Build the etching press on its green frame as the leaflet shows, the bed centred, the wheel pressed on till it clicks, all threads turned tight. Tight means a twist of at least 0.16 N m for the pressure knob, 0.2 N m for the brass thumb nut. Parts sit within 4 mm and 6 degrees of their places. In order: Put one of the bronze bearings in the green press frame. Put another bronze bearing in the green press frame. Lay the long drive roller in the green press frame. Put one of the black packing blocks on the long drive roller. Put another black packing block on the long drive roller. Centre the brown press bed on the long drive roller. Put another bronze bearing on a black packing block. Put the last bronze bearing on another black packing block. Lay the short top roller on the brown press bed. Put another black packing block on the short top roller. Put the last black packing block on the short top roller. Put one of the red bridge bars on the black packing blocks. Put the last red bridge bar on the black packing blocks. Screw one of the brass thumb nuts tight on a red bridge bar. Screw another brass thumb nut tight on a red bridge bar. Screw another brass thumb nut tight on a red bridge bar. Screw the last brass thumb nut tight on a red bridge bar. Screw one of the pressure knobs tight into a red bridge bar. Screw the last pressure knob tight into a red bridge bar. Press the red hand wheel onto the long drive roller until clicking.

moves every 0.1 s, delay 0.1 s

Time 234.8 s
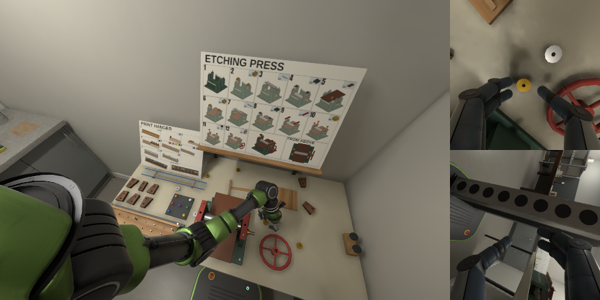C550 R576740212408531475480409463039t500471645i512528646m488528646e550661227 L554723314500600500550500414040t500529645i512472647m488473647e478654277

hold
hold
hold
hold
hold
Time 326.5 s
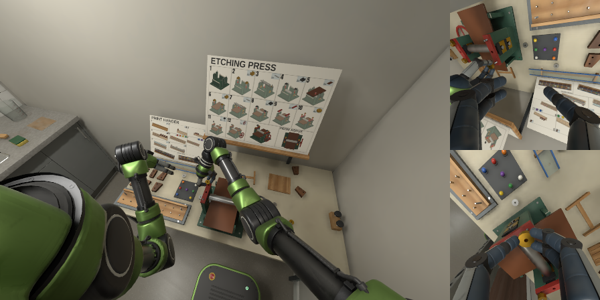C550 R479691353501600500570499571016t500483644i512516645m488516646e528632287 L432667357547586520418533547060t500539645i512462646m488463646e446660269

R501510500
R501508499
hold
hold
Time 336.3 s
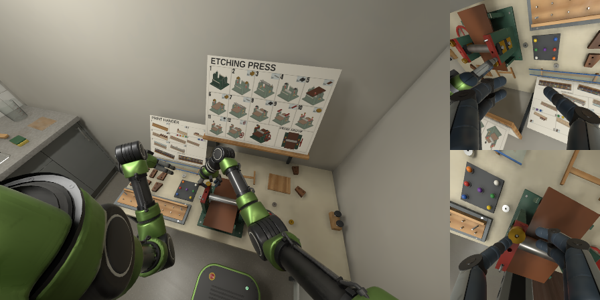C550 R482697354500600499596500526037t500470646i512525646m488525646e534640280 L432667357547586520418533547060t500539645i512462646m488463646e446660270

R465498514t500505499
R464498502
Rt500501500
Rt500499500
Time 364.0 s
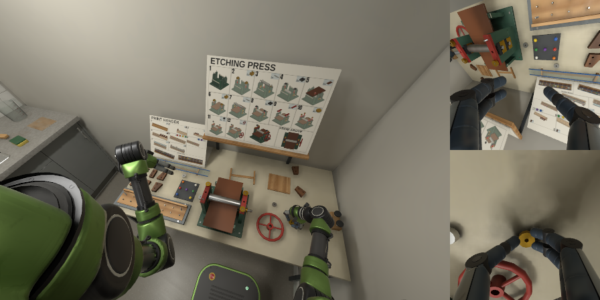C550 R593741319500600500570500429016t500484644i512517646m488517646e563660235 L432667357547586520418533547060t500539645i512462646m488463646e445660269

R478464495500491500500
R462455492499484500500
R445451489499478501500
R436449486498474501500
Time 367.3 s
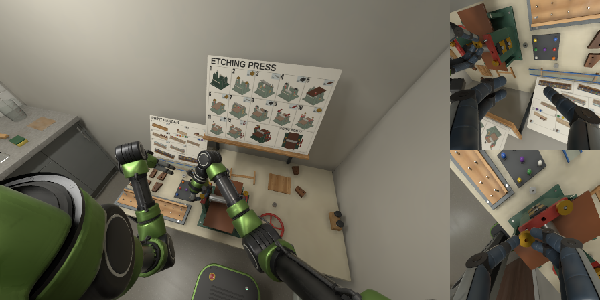C550 R473689333500600500571500571016t500484644i512517646m488517646e530644272 L432667357547586520418533547060t500539645i512462646m488463646e446660269

Rt500511496m500489496
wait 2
R501505499500500498500
R501510498
R501513498500500497500
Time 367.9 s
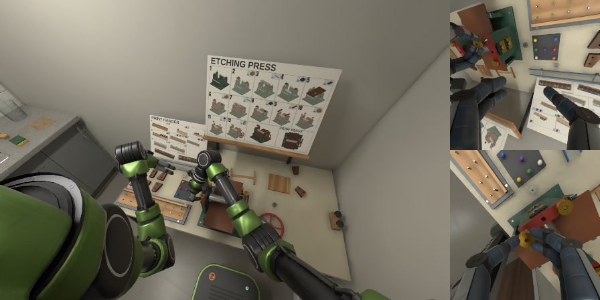C550 R473690333501600500571500570016t500484644i512517646m488517646e530644272 L432667357547586520418533547060t500539645i512462646m488463646e446660269

R501512498
R501510499
R501507499
R501505499
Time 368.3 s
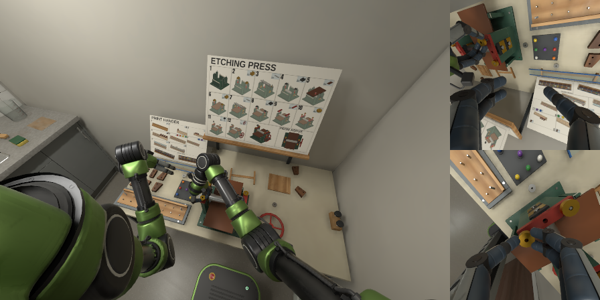C550 R474694333503600500571498570016t500484644i512517646m488517646e530644272 L432667357547586520418533547060t500539645i512462646m488463646e446660269

hold
hold
hold
hold
R500502498
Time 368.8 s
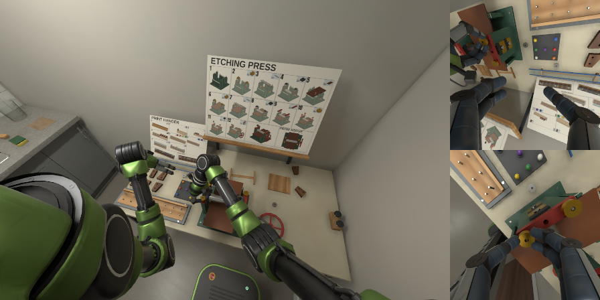C550 R474695333503600500571498570016t500484644i512517646m488517646e530644272 L432667357547586520418533547060t500539645i512462646m488463646e446660269

R500504498501501500500
R500504498501506500500
R500502499500514500500
R500502499500524500500
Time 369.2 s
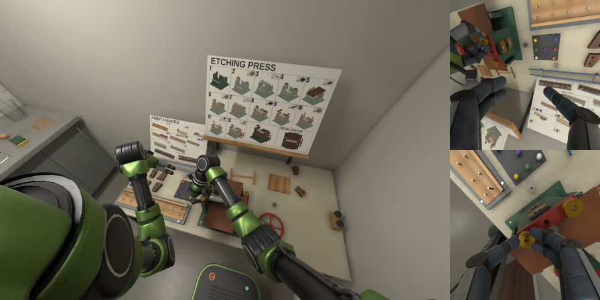C550 R473696333503600500573498568016t500484644i512516646m488517646e530644271 L432667357547586520418533547060t500539645i512462646m488463646e446660269

R500502500500531500500
R500502499500534501500
R500502499500533501500
R500502499500524501500
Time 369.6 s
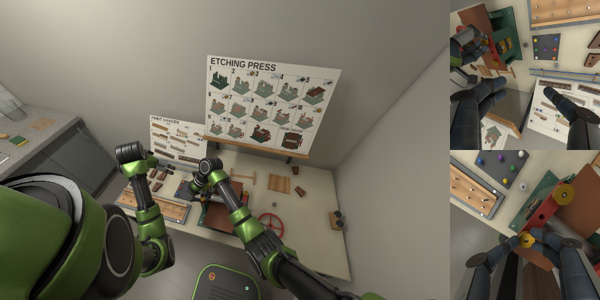C550 R473696333503600499591498541016t500484644i512516646m488516646e532647268 L432667357547586520418533547060t500539645i512462646m488463646e446660269

hold
hold
hold
hold
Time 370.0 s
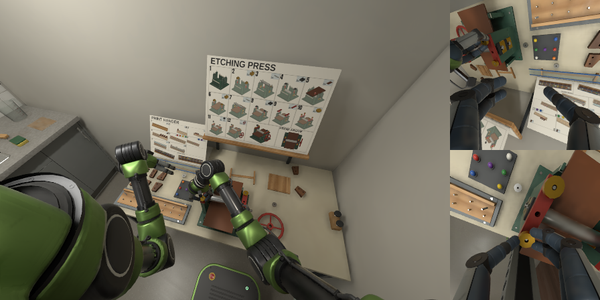C550 R473696334502600499597498526016t500484644i512516646m488516646e533649265 L432667357547586520418533547060t500539645i512462646m488463646e445660270

R500502499500501500500t500508497i500493498m500492497
R501501499t500503499i500497499m500497499
R506500500501501501500t500499500i500501500m500501500
R511499503502500502500t500498500i500502500m500502500
R514499515t500497500i500503500m500503500
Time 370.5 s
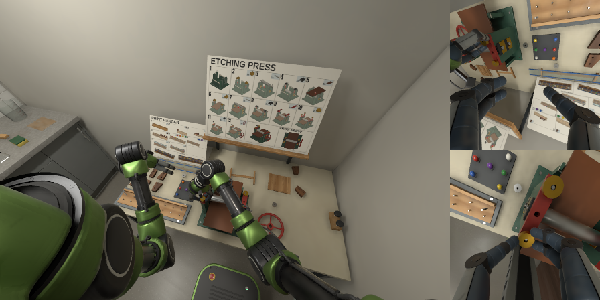C550 R474696334502600499597499525019t500481645i512517646m488517646e534649265 L432667357547586520418533547060t500539645i512462646m488463646e446660270

R510499526t500498500i500505500m500504500
R489500525t500498500i500506501m500505501
R469500512m500505501
R475499489t500498500
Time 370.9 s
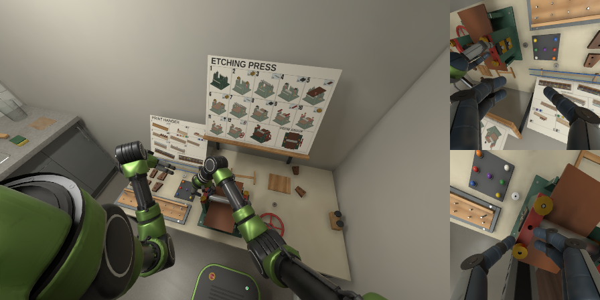C550 R474696341500600500597500525029t500476645i512522646m488522646e534647269 L433667357547586520418533547060t500539645i512462646m488463646e446660269

R495499468i500502500
R509499451
R512500445
R522499466m500493498
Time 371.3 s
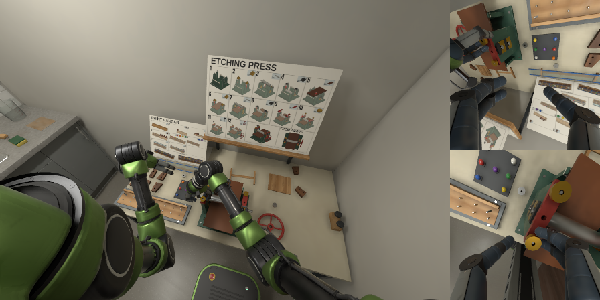C551 R471696331501600501597499526038t500474645i512528647m488530648e534649264 L433667357547586520418534547060t500539645i512462646m488463646e446660268

R533500493i500493499m500497499
R524500519i500495499m500499500
R505501531499500500500i500498500
R495500537
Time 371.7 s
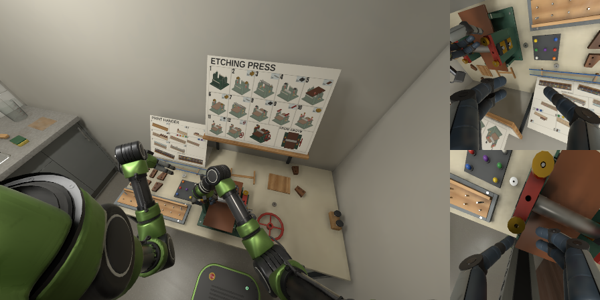C550 R478696330500600501597500526034t500474645i512525646m488525646e538653260 L432667358547586520418533547060t500539645i512462646m488463646e446660270

R494499538
R481499529
R467499512t500505500
R475498487t500502500
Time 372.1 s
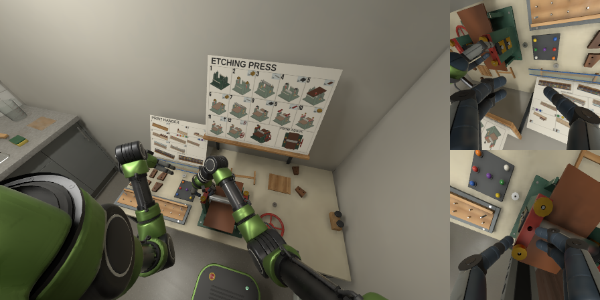C551 R474696340500600500597500526035t500473645i512525647m488525647e534647268 L433667357547586520418533547060t500539645i512462646m488463646e446660269

R496498467
R509499451
R511500446t500499500
R521500467m500493499
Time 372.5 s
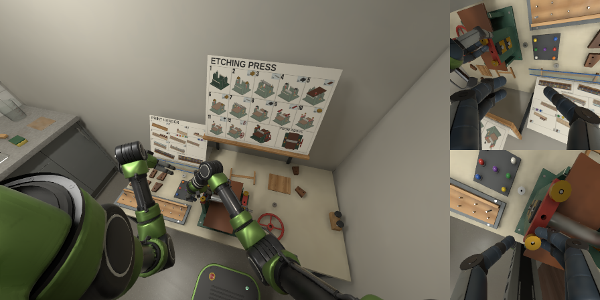C551 R471696331500600501597499526037t500474645i512528647m488529647e533649264 L433667357547586520418534547060t500539645i512462646m488463646e446660268

R533500493m500497499
R524500518i500495499m500499500
R505500530i500499500
R495500537
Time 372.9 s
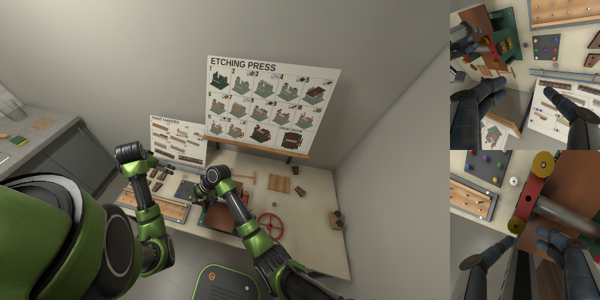C550 R478696330500600500597500526034t500474646i512525647m488525647e538653260 L432667357547586520418533547060t500539645i512462646m488463646e446660270

R494499538
R481499529t500504500
R467499512t500505499
R475499487
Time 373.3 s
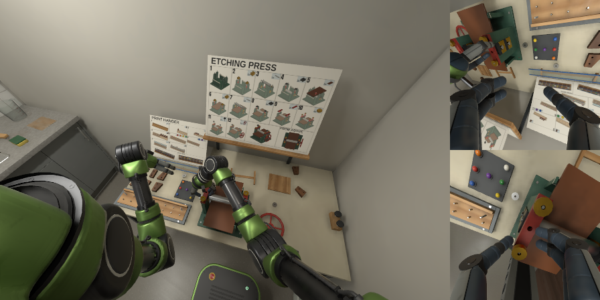C551 R474696340500600500597500526035t500473646i512525647m488525647e534647268 L433667357547586520418533547060t500539645i512462646m488463646e446660269

R496498467t500500499
R509499451t500499500
R511500446
R521500466m500493498
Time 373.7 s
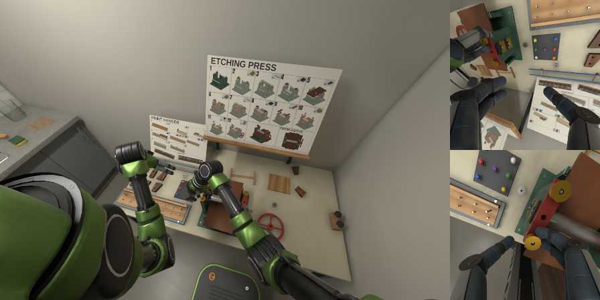C551 R471696331500600501597499526037t500474645i512528647m488529648e533649264 L433667357547586520418534547060t500539645i512462646m488463646e446660268

R533500493i500493498m500497499
R524499519i500495499m500499500
R505500531m500501500
R495500537
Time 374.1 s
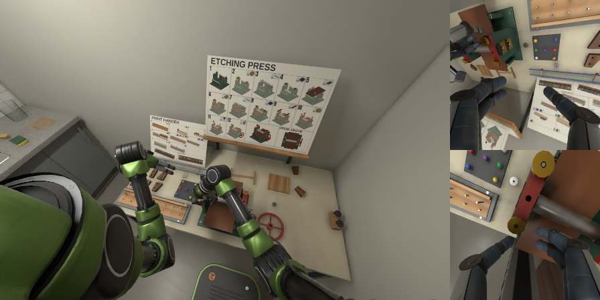C550 R478696330500600500597500526034t500474645i512525647m488524646e538653260 L432667358547586520418533547060t500539645i512462646m488463646e446660270

R494499537i500501500
R481499529t500504499i500501500
R467499512t500505499
R475499487t500502500
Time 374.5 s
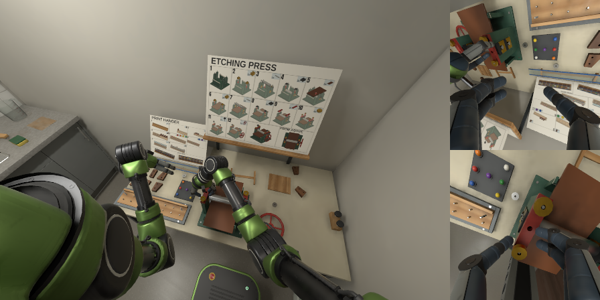C551 R474696340500600500597500526035t500473645i512525647m488525646e534647268 L433667357547586520418533547060t500539645i512462646m488463646e446660269

R496499466
R509499451
R511499446m500497500
R521499467m500493499
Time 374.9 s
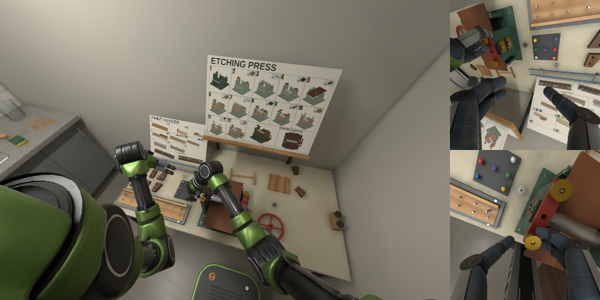C551 R471696331500600501597499526037t500474645i512529647m488529647e534649264 L433667357547586520418534547060t500539645i512462646m488463646e446660268

R533500494i500493499m500497500
R524500519i500495499
R505500531i500498500
R495500537
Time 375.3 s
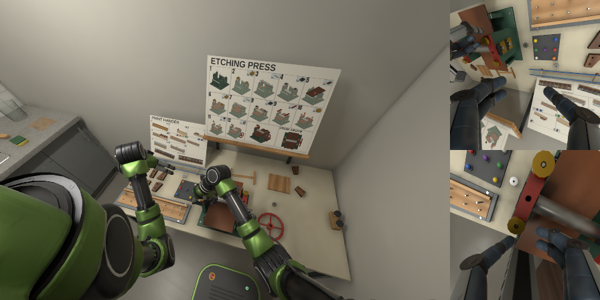C550 R478696330500600500597500526034t500474645i512525647m488525647e538653259 L432667358547586520418533547060t500539645i512462646m488463646e446660270

R494499538
R481499529
R467499512t500505499
R475499487t500501500
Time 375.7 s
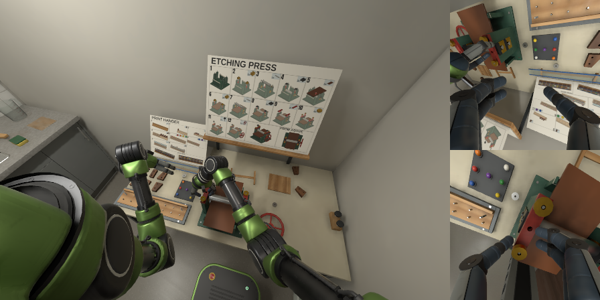C551 R474696340500600500597500526034t500474646i512525647m488525647e534647268 L433667357547586520418533547060t500539645i512462646m488463646e446660269

R496499467
R509499451
R511500445
R521499466
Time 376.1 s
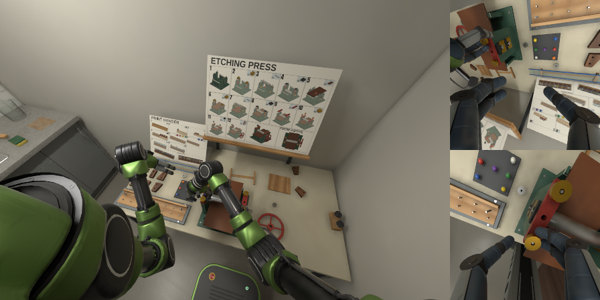C551 R471696331500600501597499526037t500474646i512528647m488529648e533649264 L433667357547586520418534547060t500539645i512462646m488463646e446660268

R533500493
R524499519i500495499
R505500531i500498500
R495500537
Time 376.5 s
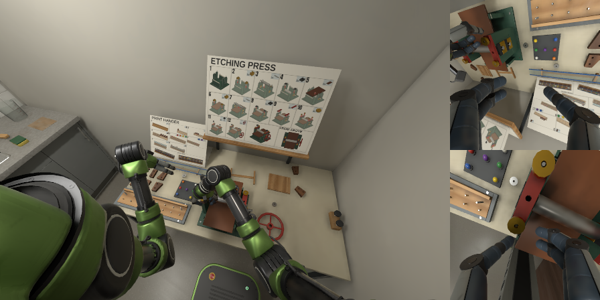C550 R478696330500600500597500526034t500474646i512525647m488525647e538653260 L432667358547586520418533547060t500539645i512462646m488463646e446660270

R494500538
R481499529t500504499i500501500
R467499512t500505499
R475498487
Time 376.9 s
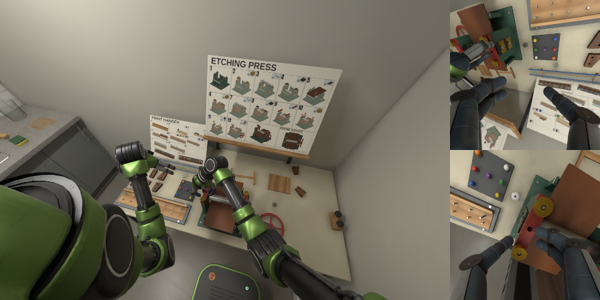C551 R474697340500600500597500526034t500473646i512525647m488525647e534647268 L433667357547586520418533547060t500539645i512462646m488463646e446660269

R496498467t500500499
R509499451t500499500
R511500446t500499500m500497499
R521500467m500493498
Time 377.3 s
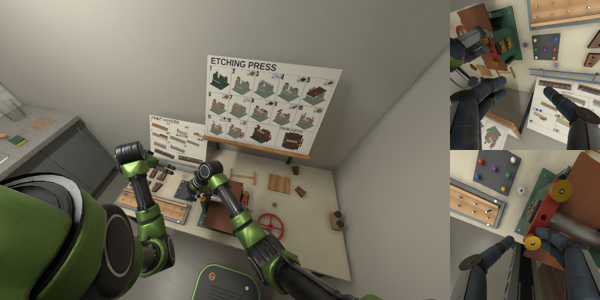C551 R471696331500600501597499526037t500474645i512528648m488529648e533649264 L433667357547586520418534547060t500539645i512462646m488463646e446660268

R532500494i500493498m500497499
R524499519i500495499m500499500
R505500531m500501500
R496500536
